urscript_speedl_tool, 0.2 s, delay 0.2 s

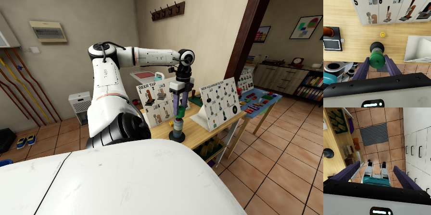R 283 150 20, 0 100 0, 23 0 -97, 128. L 97 322 480, 0 100 0, 72 0 69, 56. Base. Head 77 32. Camera 523, 0 54 84, 100 0 0

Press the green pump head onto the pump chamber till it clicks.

speedl(in_tool([0.000, 0.000, 0.000, 0.00, 0.00, 0.00]), a=5) # right
rq_move(0) # right
speedl(in_tool([-0.001, 0.002, 0.069, 0.00, 0.00, 0.00]), a=5) # left
rq_move(164) # left
set_base([0.000, 0.000, 0.00])
set_head([0.00, 0.00])
